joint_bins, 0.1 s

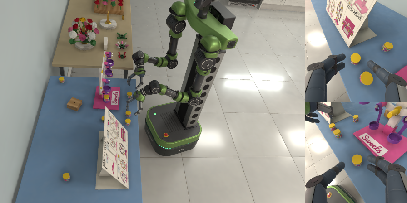R joints -3 -10 128 60 -99 57, 457 -45 92, 58 46 -67, 62 -78 0, 52, tips 0 -35 145, 12 34 146, -12 34 147. L joints -12 -8 127 -2 -60 122, 554 207 99, 58 46 -67, 62 -78 0, 51, tips 0 35 145, 12 -33 146, -12 -34 147. Torso joints 470. Base. Camera 1037 1303 1495, -34 -59 -73, -92 38 13

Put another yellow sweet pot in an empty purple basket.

127 129 124 127 131 126 105 128 128 128 128 128 128 128 128 128 128 128 128 128 128 128 104 128 128 128 128 128 128 128 128 128 128 128 128 128
